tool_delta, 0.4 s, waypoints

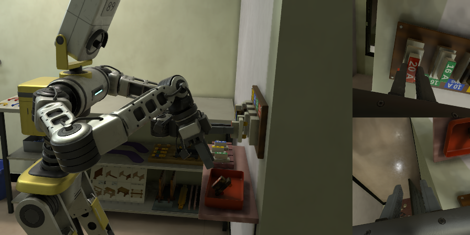R 94 362 896, 47 88 -5, 10 0 99, 33. L 167 324 1059, 99 -2 -11, 11 0 99, 17. Camera 576, 1 27 96, 100 -2 0

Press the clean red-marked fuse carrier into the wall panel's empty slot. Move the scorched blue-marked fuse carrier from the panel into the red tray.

R500500500 L501501525500500500483
